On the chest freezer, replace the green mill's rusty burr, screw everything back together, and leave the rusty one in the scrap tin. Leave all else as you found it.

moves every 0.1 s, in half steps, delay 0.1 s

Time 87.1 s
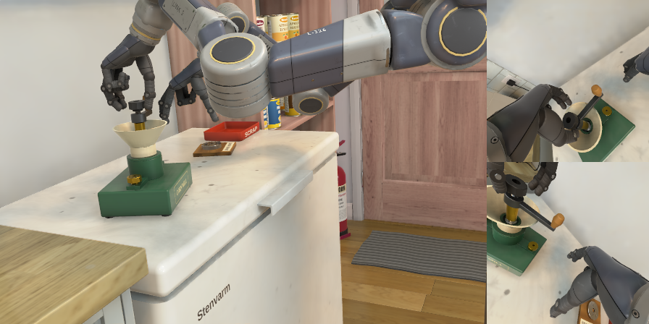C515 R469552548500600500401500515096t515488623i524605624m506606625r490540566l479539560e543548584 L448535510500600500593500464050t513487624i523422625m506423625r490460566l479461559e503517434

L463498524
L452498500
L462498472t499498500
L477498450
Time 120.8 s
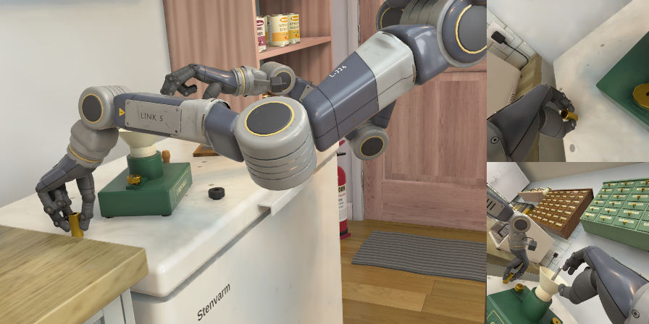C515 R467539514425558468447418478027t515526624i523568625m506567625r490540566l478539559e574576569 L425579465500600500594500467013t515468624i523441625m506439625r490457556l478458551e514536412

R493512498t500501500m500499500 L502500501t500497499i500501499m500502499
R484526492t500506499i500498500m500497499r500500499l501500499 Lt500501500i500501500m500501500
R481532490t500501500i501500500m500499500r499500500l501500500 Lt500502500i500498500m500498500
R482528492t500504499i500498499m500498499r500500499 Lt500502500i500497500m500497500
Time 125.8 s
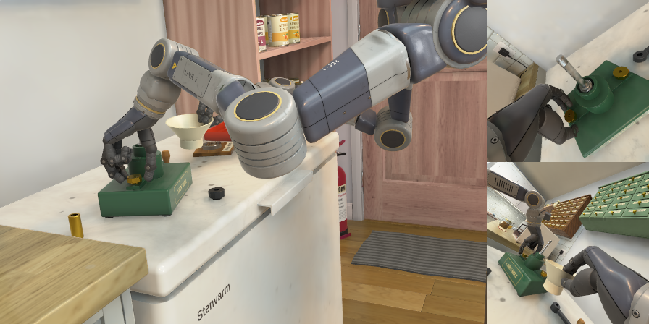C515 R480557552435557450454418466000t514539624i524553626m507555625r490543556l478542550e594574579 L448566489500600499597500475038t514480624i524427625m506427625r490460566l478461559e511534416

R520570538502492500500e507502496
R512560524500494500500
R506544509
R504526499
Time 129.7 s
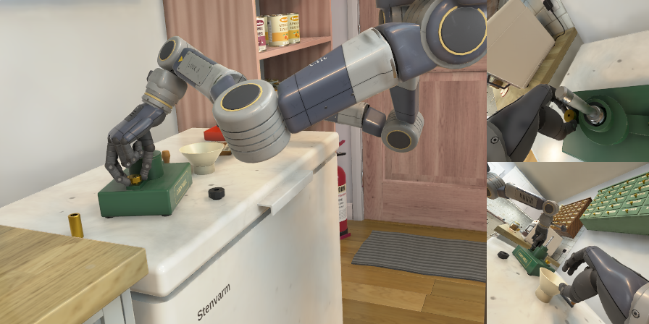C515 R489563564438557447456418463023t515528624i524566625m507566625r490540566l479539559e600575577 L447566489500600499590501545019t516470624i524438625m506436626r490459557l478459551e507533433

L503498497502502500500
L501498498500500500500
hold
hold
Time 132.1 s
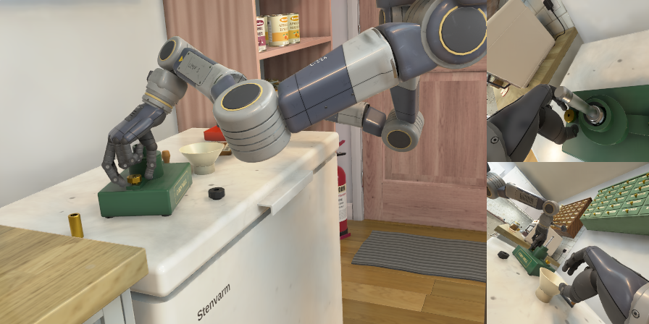C515 R489563564438557447456418463023t515528624i524566625m507566625r490540566l479539559e600575577 L447566489500600499589501545038t515480624i524427625m506427626r490460565l479461558e507533433

L485498508500508500500l500500501
L461496516500516500500
R502498500 L452496508502522501500
L456498490502522501500
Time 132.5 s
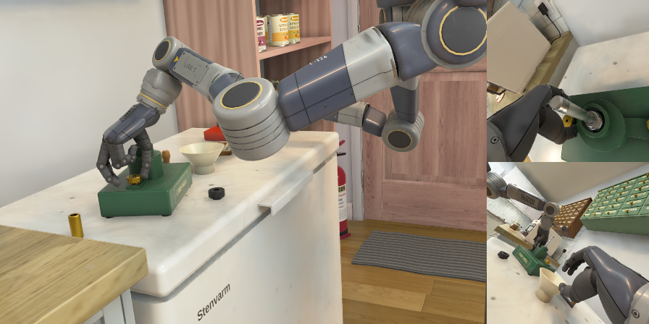C515 R490563564438557447456418463023t515528624i524566625m507566625r490540566l479539559e600575577 L445566490500600499592500540038t515480624i524427625m506427626r490460566l479461559e506532434

L470496472500522502500
L488496460500524500500
L512500458500524500500t496498500
L535500467500522500500t493502500e517514444
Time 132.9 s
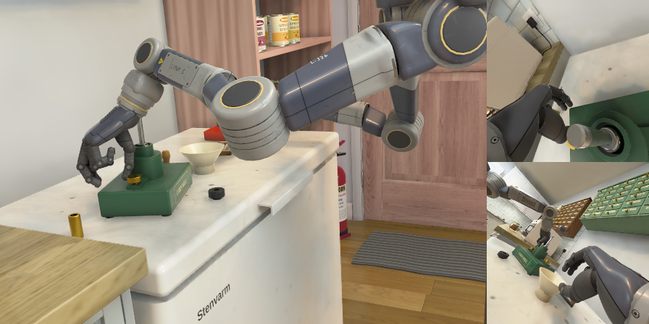C515 R489563564438557447456418463023t515528624i524566625m507566625r490540566l479539559e600575577 L436566488500600500598500521036t520477624i524427625m506427626r490460566l479461559e507532429

L548502492500524500500t494505501
L546502517500524500500t497507501
L530500536500522500500t499506501
L512498547500522500500t501504501
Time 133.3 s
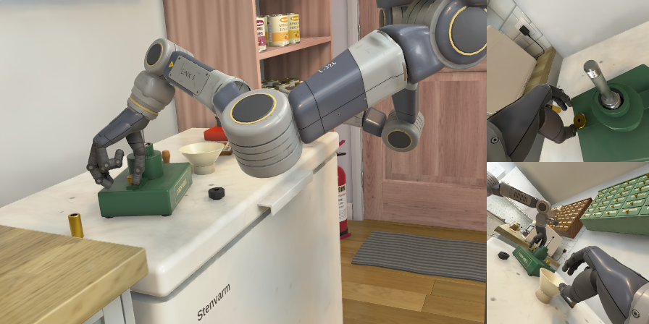C515 R490563564438557447457418463023t515528624i524566625m507566625r490540566l479539559e600575577 L444566485499600500600501504037t512478624i524427625m506427626r490460566l479461560e510535421

L488498542500524500500t502501500
L471498532500522500500t503498500
L463498509500522500500
L462498489500522500500t502495499
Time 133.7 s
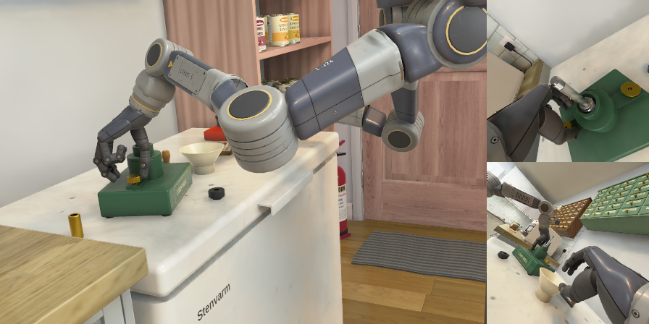C515 R490563564438557447456418463023t515528624i524566625m507566625r490540566l479539559e600575577 L442566494500600500599500487043t514484625i524427625m506427626r490460566l479461560e508534425

L475498467500516502500t500495499e503494479
L492498452t496496499e510500465
L515500453500502500500
L537502466t495504501
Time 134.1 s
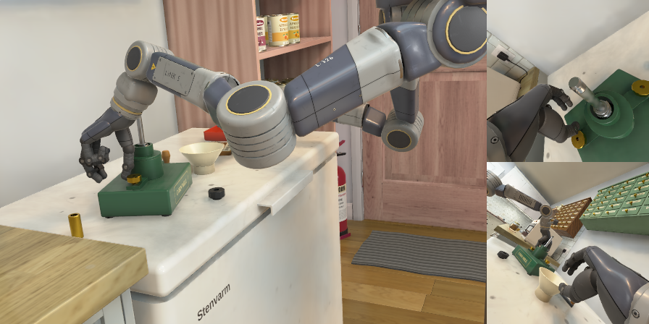C515 R489563564438557447456418463023t515528624i524566625m507566625r490540566l479539559e600575577 L436565490499600500597501475033t519475623i524427625m506427626r490460566l479461560e509533422

L545502491t497507501
L545500514t499508501
L531500532t501507501
L511500543t503504501
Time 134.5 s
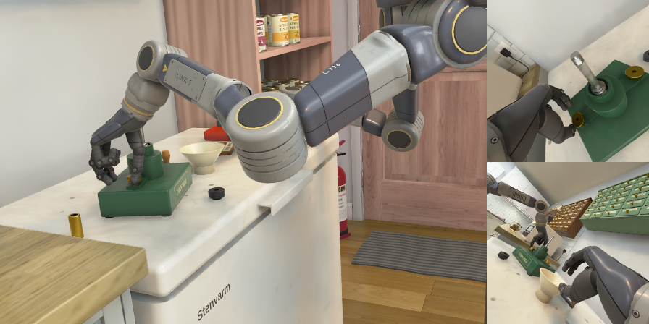C515 R490563564438557447456418463023t515528624i524566625m507566625r490540566l479539559e600575577 L444566487499600500597501475037t511478624i524427625m506427626r490460566l479461560e512536417

L487500538t504502501
L469498526t504499500
L462498503t503497500e488482517
L464498480t501495500
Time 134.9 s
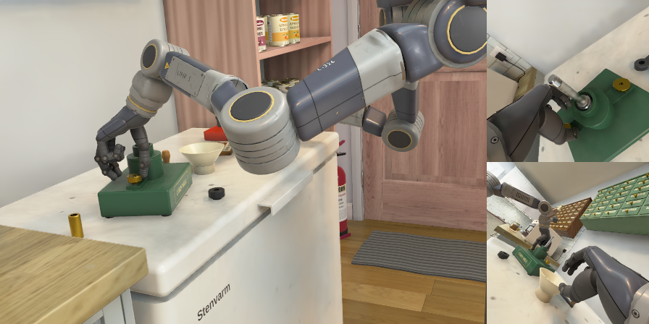C515 R490563564438557447456418463023t515528624i524566625m507566625r490540566l479539559e600575577 L443566495500600500597500475043t514485625i524427625m506427626r490460566l479461560e509534424

L478498462
L496498450t496497499
L517500454t494501500
L539502467t493505500
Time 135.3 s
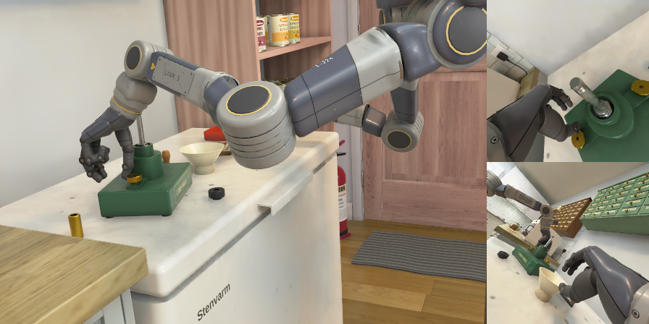C515 R489563564438557447456418463023t515528624i524566625m507566625r490540566l479539559e600575577 L436565490499600500597500475033t520474624i524427625m506427626r490460566l479461560e509533422

L547502490t496509501
L545502516t499510501
L527500534t501508501e495498514
L507498544e486488528
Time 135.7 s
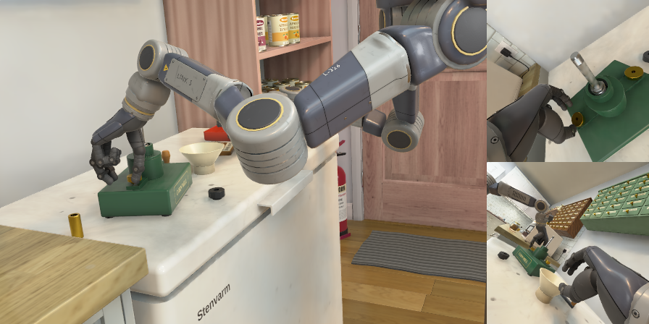C515 R489563564438557447456418463023t515528624i524566625m507566625r490540566l479539559e600575577 L443565487499600500597501475036t512478624i524427625m506427626r490460566l479461560e512536417

L484498535t502500500e485486533
L468500522t503497500e485486533
L463498499t502495500
L464498478
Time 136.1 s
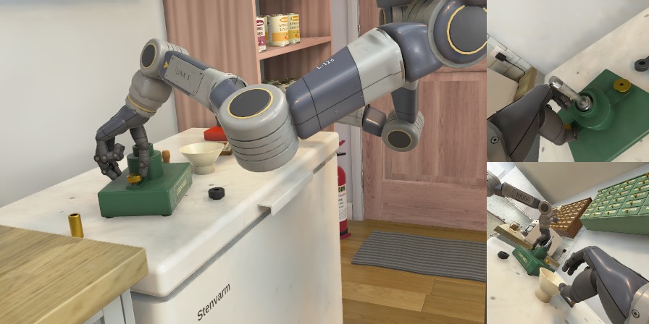C515 R490563564438557447456418463023t515528624i524566625m507566625r490540566l479539559e600575577 L442566495500600500597500475044t515485625i524427625m506427626r490460566l479461560e509533424

L480498462t498494499
L500500451t495496499
L522500455t494501500
L540502469t494505501
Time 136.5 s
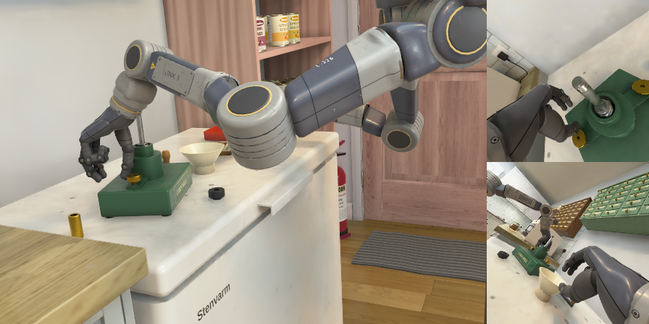C515 R489563564438557447456418463023t515528624i524566625m507566625r490540566l479539559e600575577 L437565490499600500597500475032t518473623i524427625m506427626r490460566l479461560e509533422

L547502497t497508501
L542500520t499508501e503504497
L525500535t502507501
L504498542t504504501
